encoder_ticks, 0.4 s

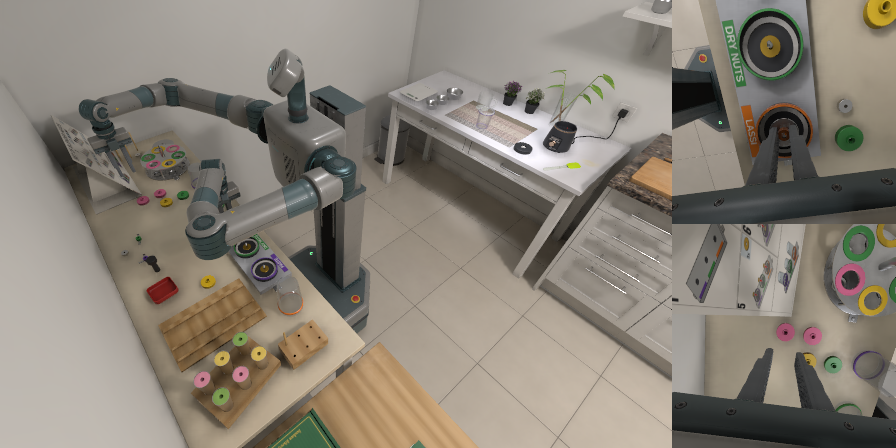R joints 94 66 -81 96 -87 102 -60, 578 -486 177, 0 0 -100, -100 0 0, 35. L joints 91 2 -95 123 -92 85 31, 359 -87 59, 0 0 -100, 100 0 0, 17. Torso joints 678. Base. Camera 632 909 1048, -44 -53 -72, -78 63 0
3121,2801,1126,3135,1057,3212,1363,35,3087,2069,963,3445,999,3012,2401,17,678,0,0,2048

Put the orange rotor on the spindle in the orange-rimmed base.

3121,2801,1126,3135,1057,3212,1363,35,3080,2069,955,3446,988,3009,2403,0,678,0,0,2048
